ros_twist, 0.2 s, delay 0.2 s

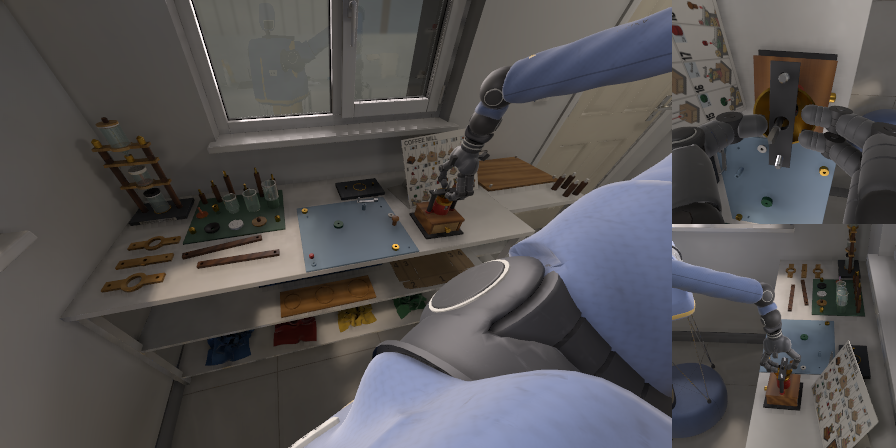R 386 -836 165, 13 -6 -99, -85 50 -14, 34, tips 0 -29 158, 15 27 160, -15 28 160. Base. Camera 116 -64 628, 57 -48 -66, -65 -76 0

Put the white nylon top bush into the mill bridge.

twist: {linear: {x: 0.021, y: 0.016, z: 0.183}, angular: {x: -0.02, y: 0.04, z: 0.17}}
gripper: {position: 0.034}
thumb: {thumb_x: 0.000, thumb_y: 0.000, thumb_z: 0.000}
index: {index_x: 0.000, index_y: 0.000, index_z: 0.000}
middle: {middle_x: 0.000, middle_y: 0.000, middle_z: 0.000}
cmd_vel: {linear: {x: 0.000, y: 0.000}, angular: {z: 0.00}}
